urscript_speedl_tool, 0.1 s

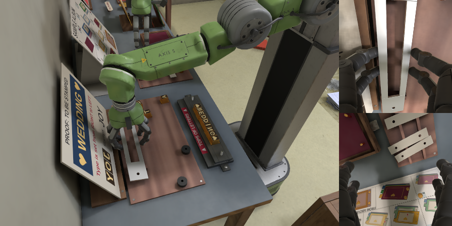R -92 484 878, 0 100 0, -2 0 -100, 126, tips 18 -74 147, 18 74 147, -18 74 147, -18 -74 147. L -111 607 466, 0 100 0, 96 0 29, 47, tips 18 31 147, 18 -31 147, -18 -31 147, -18 31 147. Base. Camera 633, 1 72 69, 100 -1 0

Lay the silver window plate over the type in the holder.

speedl(in_tool([0.000, 0.000, 0.000, 0.00, 0.00, 0.00]), a=5) # right
rq_move(0) # right
set_thumb([0.000, 0.000, 0.000]) # right
set_index([0.000, 0.000, 0.000]) # right
set_middle([0.000, 0.000, 0.000]) # right
set_ring([0.000, 0.000, 0.000]) # right
speedl(in_tool([0.002, 0.001, 0.010, 0.00, 0.00, 0.00]), a=5) # left
rq_move(161) # left
set_thumb([0.000, 0.000, 0.000]) # left
set_index([0.000, 0.000, 0.000]) # left
set_middle([0.000, 0.000, 0.000]) # left
set_ring([0.000, 0.000, 0.000]) # left
set_base([0.000, 0.000, 0.00])
